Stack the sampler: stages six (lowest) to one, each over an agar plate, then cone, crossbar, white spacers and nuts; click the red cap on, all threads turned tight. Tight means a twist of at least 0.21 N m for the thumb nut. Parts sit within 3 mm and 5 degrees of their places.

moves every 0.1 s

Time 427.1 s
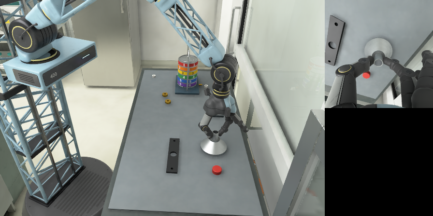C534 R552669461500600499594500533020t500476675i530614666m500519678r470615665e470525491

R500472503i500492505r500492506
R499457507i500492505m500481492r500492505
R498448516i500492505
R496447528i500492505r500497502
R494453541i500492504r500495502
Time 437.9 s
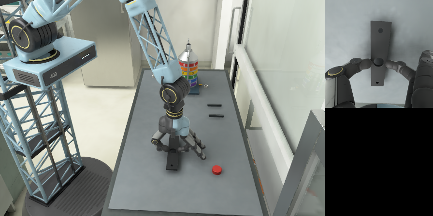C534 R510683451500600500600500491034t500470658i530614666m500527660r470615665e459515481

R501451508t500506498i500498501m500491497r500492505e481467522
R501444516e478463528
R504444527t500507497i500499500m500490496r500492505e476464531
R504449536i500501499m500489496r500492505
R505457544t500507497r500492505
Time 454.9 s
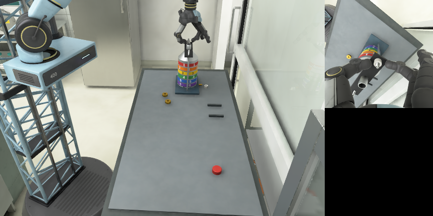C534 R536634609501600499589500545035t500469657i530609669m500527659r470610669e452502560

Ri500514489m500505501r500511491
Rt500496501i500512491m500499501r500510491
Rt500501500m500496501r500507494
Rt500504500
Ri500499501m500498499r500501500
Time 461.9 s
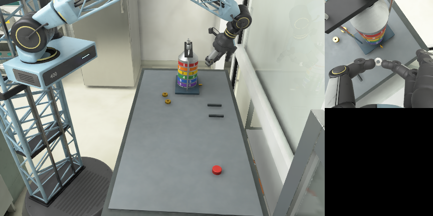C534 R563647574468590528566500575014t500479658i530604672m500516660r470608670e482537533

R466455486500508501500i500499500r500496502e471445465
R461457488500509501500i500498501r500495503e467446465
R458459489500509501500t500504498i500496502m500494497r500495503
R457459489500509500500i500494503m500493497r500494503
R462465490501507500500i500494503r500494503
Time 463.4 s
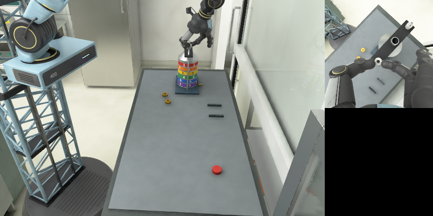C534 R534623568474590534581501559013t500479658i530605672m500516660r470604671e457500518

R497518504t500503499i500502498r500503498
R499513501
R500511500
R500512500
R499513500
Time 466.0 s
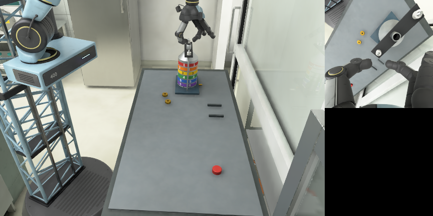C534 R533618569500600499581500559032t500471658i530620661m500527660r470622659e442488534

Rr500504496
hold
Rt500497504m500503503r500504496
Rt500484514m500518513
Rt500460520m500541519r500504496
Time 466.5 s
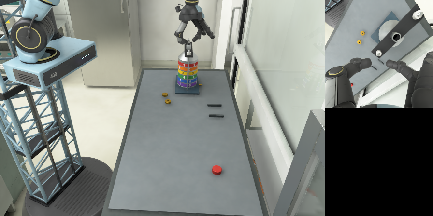C534 R533618570500600499581500559041t500467663i530623659m500532665r470622659e442488534

Rt500447515m500552514
Rt500456506m500544504
Rm500526498
Rt500486497
hold
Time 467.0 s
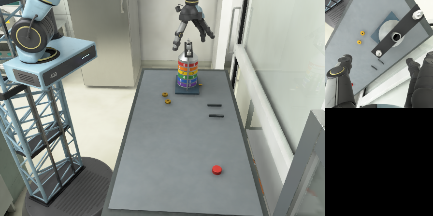C534 R533618570500600499581500559152t500411677i530623659m500590678r470622659e442488534

Rm500500499r500503497
R494499498500496500500t500502499m500496500
R484499495500490500500t500507499m500492500
R470498491501481500500t500509499m500490500r500503497
R456498488501473500500t500510499m500490500
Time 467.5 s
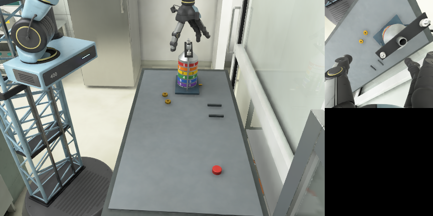C534 R527618568500600499572500570144t500415676i530623659m500582678r470621660e438485532

R448504485500467500500t500510500m500490500
R446514485500464500500t500508500m500490500
R457530488500463501500t500507500m500489500
R472546492500462501500t500506500m500489500
R486557496500462501500t500507500m500489500
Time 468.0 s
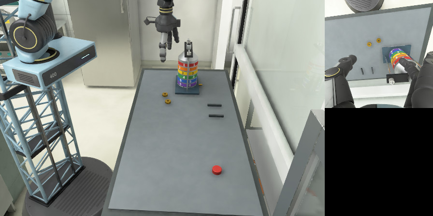C534 R504629562502600500515500599116t500427676i530623659m500566678r470621661e429480525

R495561499500463501500t500507500m500489500
R498561499500463501500t500508499m500489500
R499561500500463500500t500508499m500488500
R499559500501464500500t500509500m500488500
R499555500501466500500t500509500m500488500
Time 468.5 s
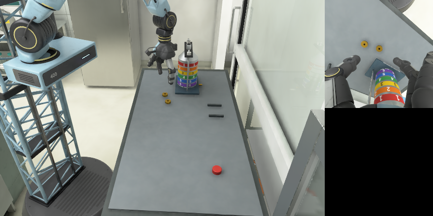C534 R503661561500600500450500587088t500437676i530623659m500549678r470621661e452496521

R500544500501472499500t500509500m500488500
R500532500500480499500t500509500m500488500
R499517500500489499500t500509500m500495500
Rt500510500m500495500
R500500499t500511500m500496500
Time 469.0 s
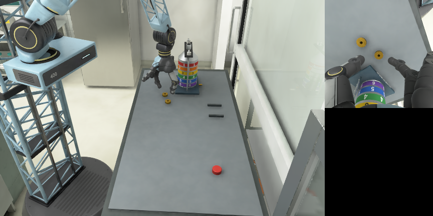C534 R503676561500600501425500567062t500450676i530623659m500536678r470621661e462506520

Rt500512500
R500500500t500512500
Rt500501500m500497500
Rt500503499i500499500m500493498r500502498
R500504500t500503500i500502498m500500499r500504496
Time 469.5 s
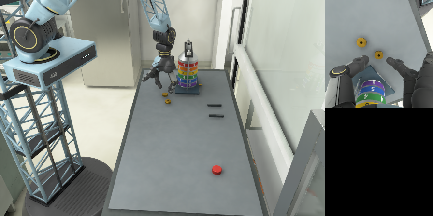C534 R503676561501600501426500567046t500460676i530622659m500530678r470620661e462506521

R501514500t500505500m500502500
R501522500t500505500
R501521501t500501499i500503497m500497500r500504496
R500514500t500501500i500503497m500501501r500505496
R499506500t500501500i500504496r500503497
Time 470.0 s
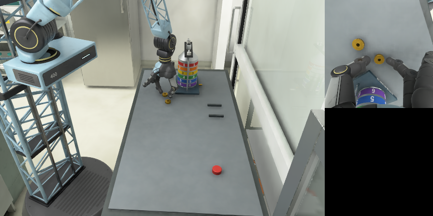C534 R503684562500600500426500567041t500465675i530621660m500529678r470620661e467512524

hold
Rm500501500r500505496
Rr500503497
Rt500502500i500504497m500496499r500506495
Rt500506500m500493500
Rt500509500m500490500
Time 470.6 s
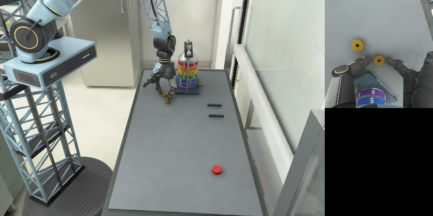C534 R503684562501600501426500567037t500468676i530623658m500528678r470622660e467512524

Rt500511500m500490500
Rt500504500m500495500
Rt500499500m500499499
Rt500502499i500499501m500494498r500500499
Rt500506498i500494505m500490496r500497503
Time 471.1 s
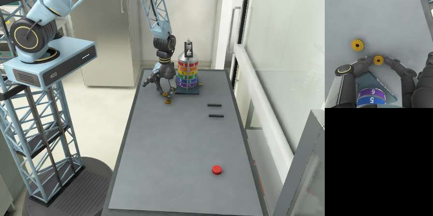C534 R503684562501600501426500567026t500473676i530625657m500523678r470623658e467512524

Rt500508497i500493506m500488496r500493506
Ri500492506r500492507
R500497500500499500500t500508498i500492506r500491507
R500489500500497500500t500507498i500492506r500492506
R500477500500494500500i500492505
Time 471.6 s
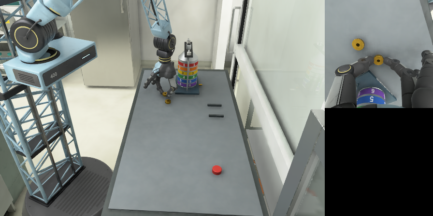C534 R503683562501600500425500566024t500474675i530613666m500521678r470611668e466511523

R500462500500488500500i500492505r500497502
R500450500500482500500i500492505
R501441500500478500500i500492505
R502437500501477501500i500492505r500499500
R503436500501477501500
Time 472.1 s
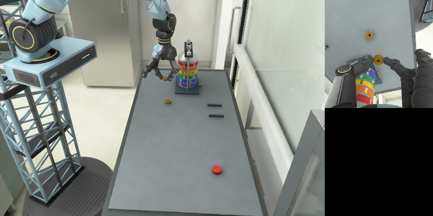C534 R503657562501600500408501539024t500474675i530601674m500521678r470608670e453498510

R508437502500476501500r500497502
R515439505500476501500i500499500r500494503
R524442507500476501500
R534448509501476501500
R541454511501477500500i500498501r500496502
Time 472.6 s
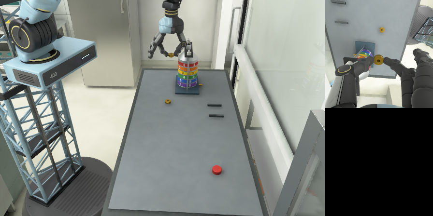C534 R512626564500600501400500497024t500474675i530598675m500521678r470601674e442492499

R547463513500478500500i500497501r500495502
R546472513500480500500
R537483511500484500500
R525490507500490500500i500499500r500498501
hold
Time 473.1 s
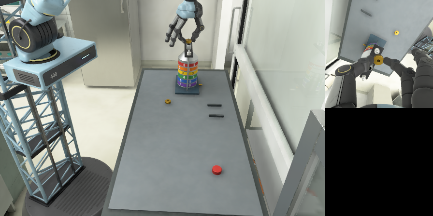C534 R532613569499600500406499467024t500474675i530595676m500521678r470596676e452500498

R503499501500499499500
hold
hold
hold
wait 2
R500500501
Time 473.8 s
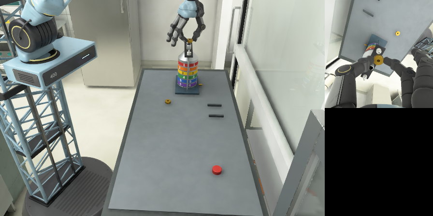C534 R533613570500600500406500466024t500474675i530594676m500521678r470595676e452500499

hold
hold
hold
R499508499
R499518498
R499522498
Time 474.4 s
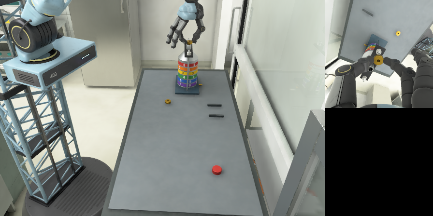C534 R532616570500600500406500466023t500474675i530594676m500521678r470595676e454502499

R499520499
R499514500
R499509500
R500507500
R500506500
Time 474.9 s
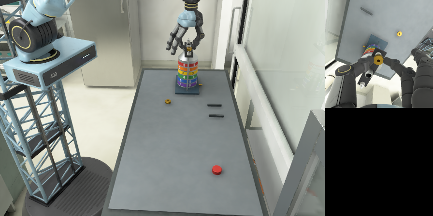C534 R532624569500600500406500466024t500474675i530594676m500521678r470595676e456504499

R500504500
hold
hold
R500500500500509502500
R500500500499520504500
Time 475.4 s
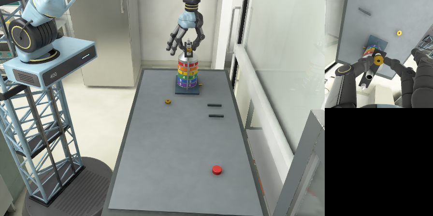C534 R532624569498600500403499474023t500475675i530594676m500521678r470595676e457504499

R501500500499535506500
R501500500500547506500
R500500499501554505500
R500499499501555505500
R500499500501553504500
